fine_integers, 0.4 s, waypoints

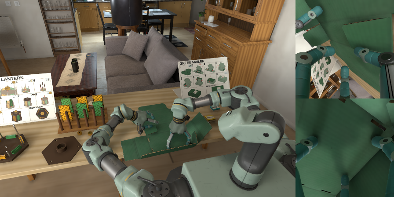R 489 -18 817, -1 0 -100, -100 -5 1, 111, tips 0 -63 147, 55 32 147, -55 32 147. L 637 78 848, 18 -79 -59, -14 57 -81, 43, tips 0 29 147, 26 -15 147, -26 -15 147. Base. Camera -199 310 1605, 81 -19 -56, -22 -98 1
48871,-1832,81698,22746,-21550,-100,11079,0,-6304,14665,5488,3186,14691,-5490,3227,14677,63749,7781,84792,-3093,26969,-13800,4288,0,2857,14660,2585,-1495,14652,-2586,-1499,14666,0,0,0

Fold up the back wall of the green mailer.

48870,-1871,80820,22649,-21542,-192,11234,0,-6482,14668,5512,3296,14700,-5575,3054,14711,63702,9842,87292,-3104,26961,-13801,5427,0,3731,14646,2919,-1714,14654,-2921,-1719,14669,-63,-1,-1
